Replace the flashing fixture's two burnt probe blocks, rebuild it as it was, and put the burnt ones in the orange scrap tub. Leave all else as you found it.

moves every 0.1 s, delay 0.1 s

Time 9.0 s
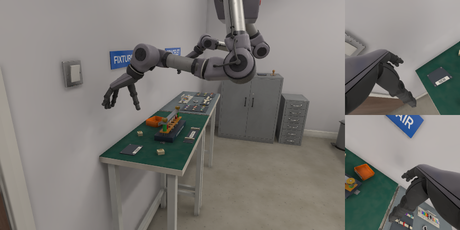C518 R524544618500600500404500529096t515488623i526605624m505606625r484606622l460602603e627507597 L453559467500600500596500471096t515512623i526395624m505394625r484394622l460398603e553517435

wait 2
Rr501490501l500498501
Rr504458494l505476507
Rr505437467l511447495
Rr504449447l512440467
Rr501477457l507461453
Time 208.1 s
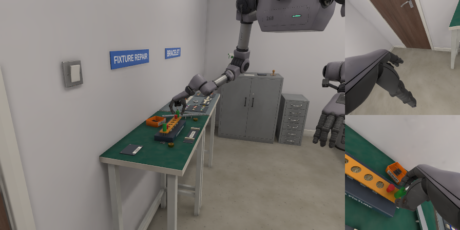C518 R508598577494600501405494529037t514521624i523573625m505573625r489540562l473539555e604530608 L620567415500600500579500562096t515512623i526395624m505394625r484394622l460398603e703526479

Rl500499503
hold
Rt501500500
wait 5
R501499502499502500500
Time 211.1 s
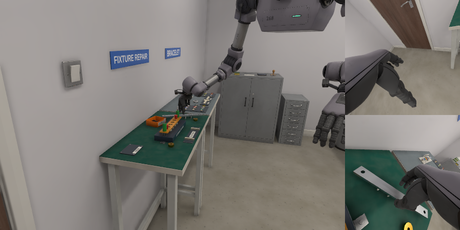C518 R517606608500600500480500598041t515519625i523575625m505575625r489540566l473538559e593528612 L620567415500600500579500562096t515512623i526395624m505394625r484394622l460398603e703526479

R500514500
R499509500
R500504500
hold
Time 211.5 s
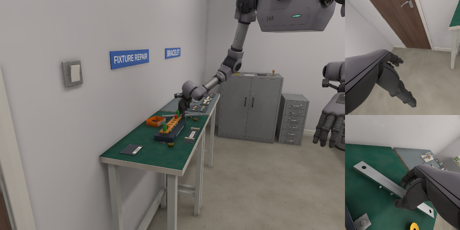C518 R517611608500600500480500598041t515519625i523575625m505575625r489540566l473538559e592529609 L620567415500600500579500562096t515512623i526395624m505394625r484394622l460398603e703526479

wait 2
Rt500502500i500498500m500499500
Rt500506500i499495500m500495500
Rt500509500i499491500m500492500
Rt500511500i499490500m500490500
Rt500505500i499495500m500495500
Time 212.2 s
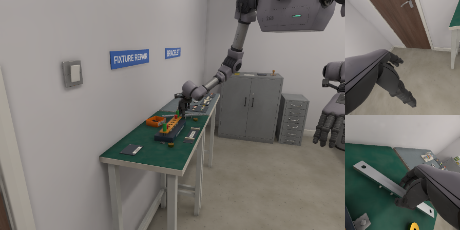C518 R517611608500600500480500598031t515524625i523570626m505570625r489540566l473538559e592529609 L620567415500600500579500562096t515512623i526395624m505394625r484394622l460398603e703526479

Rt500504500i500499500
Rt501512496i499493498m500495498r500500499
Rt502525491i499487496m500489496r500500497l500500498
R500500500t504534484i498481493m500484492
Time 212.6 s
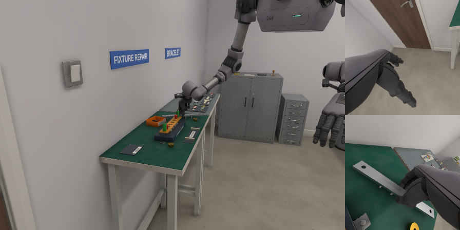C518 R517611608500600500480500598022t515529625i522566626m505566625r489540565l473538559e592529609 L620567415500600500579500562096t515512623i526395624m505394625r484394622l460398603e703526479

R500496500t504533486m500484493r500500497l500500498
R500490500i498480493m500483492r500500497l500500498
R499478500m500483493l500500498
R499468500t504533485r500500497l500500498
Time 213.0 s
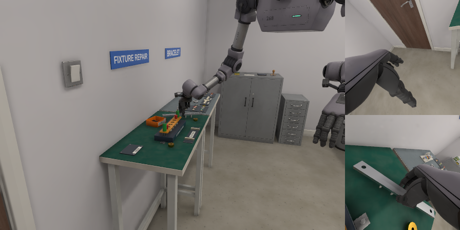C518 R517608608500600500480500598020t515530624i522565625m505566625r489540561l473538556e593529610 L620567415500600500579500562096t515512623i526395624m505394625r484394622l460398603e703526479

R497461495501497500500
R496460488500494500500t505533485r500501497l500501498
R493459478500489500500
R491461471500484500500
